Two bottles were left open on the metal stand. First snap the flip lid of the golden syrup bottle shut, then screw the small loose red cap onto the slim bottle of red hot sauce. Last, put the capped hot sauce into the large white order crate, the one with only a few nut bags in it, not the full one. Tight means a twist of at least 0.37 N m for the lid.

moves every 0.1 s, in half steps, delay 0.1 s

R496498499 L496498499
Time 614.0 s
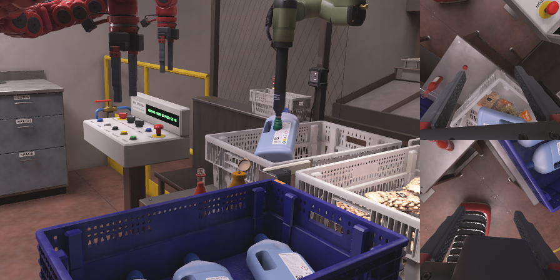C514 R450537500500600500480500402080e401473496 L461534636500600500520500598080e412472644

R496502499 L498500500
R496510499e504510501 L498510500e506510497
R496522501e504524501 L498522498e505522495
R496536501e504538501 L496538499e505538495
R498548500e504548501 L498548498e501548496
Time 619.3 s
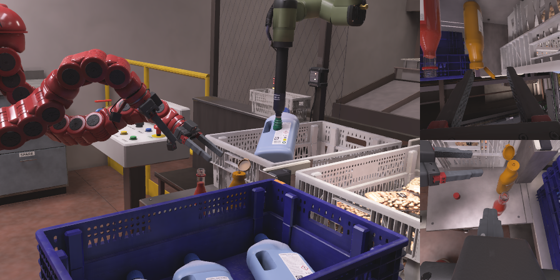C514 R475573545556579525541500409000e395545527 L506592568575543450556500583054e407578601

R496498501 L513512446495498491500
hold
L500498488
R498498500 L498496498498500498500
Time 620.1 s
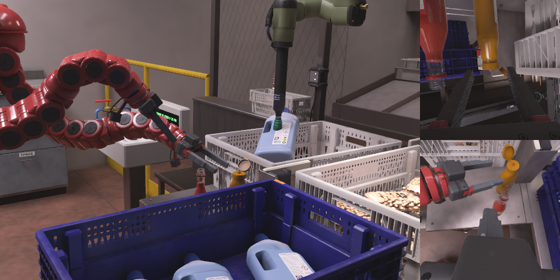C514 R475573545556579525541500409000e395545527 L509596556578534448555500583054e406581597

L498496500
R494496501 L498494500
L498492498
hold
R496496499
hold
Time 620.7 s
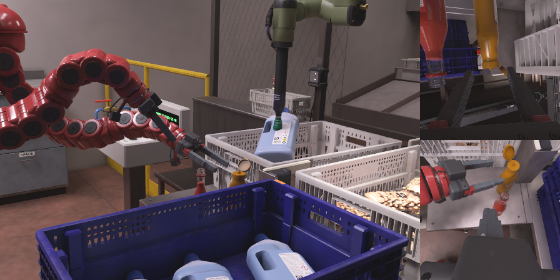C514 R474572545556579525541500409000e394545527 L509595556578534448555500583054e406581597

hold
L509500493
L524506482
L544516467502502500500e557474528
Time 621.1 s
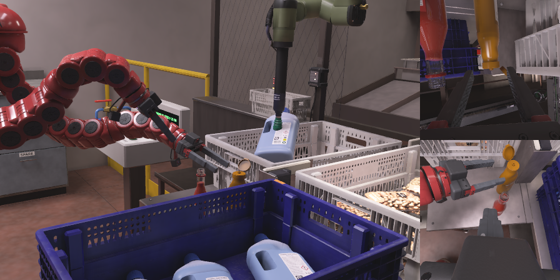C514 R474572545556579525541500409000e394545527 L510595555578534448555500583054e407581597

L557528460e574464524
L563528461e580456509
L558522469
L542512480
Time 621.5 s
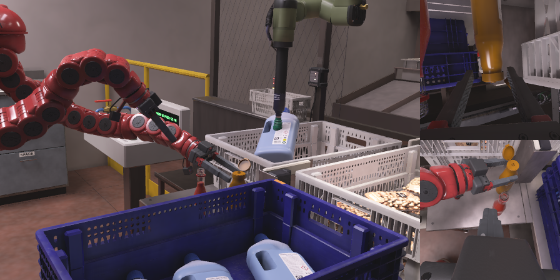C514 R474572545556579525541500409000e394545527 L521600548578534447557499582054e418575600

L527502488498496500500
L509498493
L501496496500498500500
R498498500
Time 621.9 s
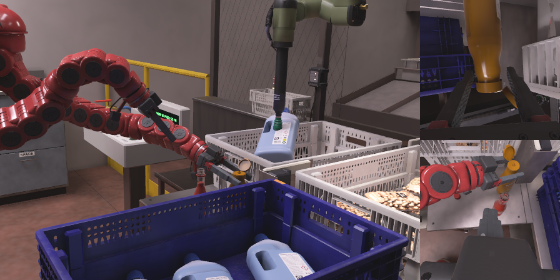C514 R474572545556579525541500409000e394545527 L526602546578534448555500583054e424572597

hold
hold
R496498501 L494496501500500500480
hold
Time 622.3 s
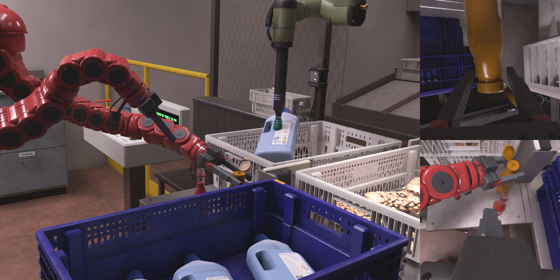C514 R474572545556579525541500409000e394545527 L526602545578534448555500583054e425572597

hold
hold
hold
L494490501
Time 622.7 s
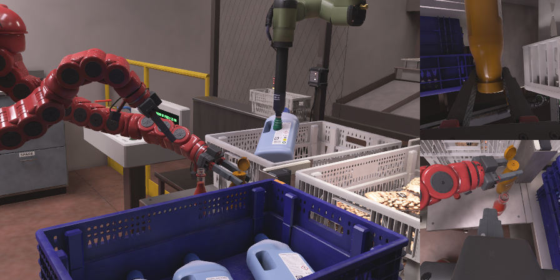C514 R474572545556579525541500409000e394545527 L526602545578534448555500583037e425572597

R498498502 L490486503500500500496
R506498513e515504506 L473482510500502500500
R515494532e526500512 L454480521500504500500e468518529
R529490563e536488515 L434484532500508498500e444540530
